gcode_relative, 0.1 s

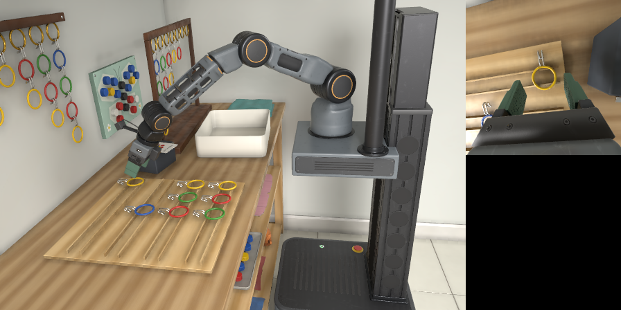R 650 301 75, 49 1 -87, 0 -100 -1, 67. Base. Camera 93 1307 580, 22 -89 -40, -98 -21 -7

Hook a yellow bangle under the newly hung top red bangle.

G91 G1 X-0.1 Y-0.2 Z-1.2
